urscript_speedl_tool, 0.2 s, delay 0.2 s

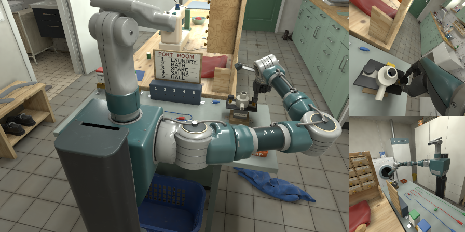R 363 550 915, -1 100 1, 42 0 91, 10, tips 13 29 124, 16 64 125, 7 44 66, -9 40 59, -21 40 53. Base. Camera 1558, 0 58 82, 100 0 0

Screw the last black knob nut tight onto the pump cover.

speedl(in_tool([0.005, 0.001, 0.002, -0.01, 0.03, 0.69]), a=5)
rq_move(226)
set_thumb([-0.013, -0.055, 0.013])
set_index([-0.002, 0.048, 0.012])
set_middle([0.000, 0.000, 0.009])
set_ring([0.000, 0.000, 0.000])
set_little([-0.002, -0.001, 0.007])
set_base([0.000, 0.000, 0.00])
